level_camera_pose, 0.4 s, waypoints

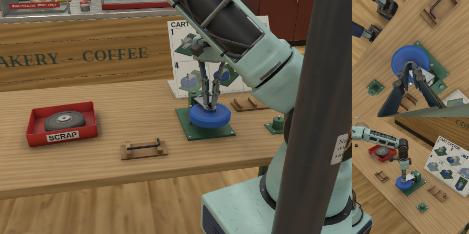R 97 389 845, 1 100 0, -94 1 34, 11. Base. Camera 509, -1 47 88, 100 1 0
R524597461501600500406501534011 B500500500

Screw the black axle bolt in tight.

R524597461500600501406500533023
